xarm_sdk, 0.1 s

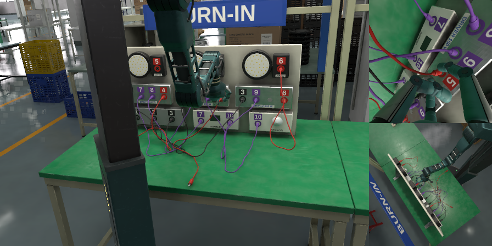R 404 357 185, 44 54 -72, 46 55 69, 37, tips 0 30 106, 22 13 153, -22 13 152. Base. Camera -232 -895 676, 32 87 -39, 93 -37 -7
arm.set_servo_cartesian([403.5, 357.5, 185.3, 136.1, -0.3, 140.6])
arm.set_gripper_position(215)
arm.move_thumb(0.0, 29.8, 106.0)
arm.move_index(22.2, 12.8, 152.5)
arm.move_middle(-22.2, 12.8, 152.2)
base.move(0.0, 0.0, 0.0)

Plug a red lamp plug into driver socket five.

arm.set_servo_cartesian([396.6, 349.4, 183.3, 135.5, -0.2, 141.4])
arm.set_gripper_position(212)
arm.move_index(21.8, 13.3, 152.5)
arm.move_middle(-22.4, 12.9, 151.8)
base.move(0.1, 0.0, 0.0)
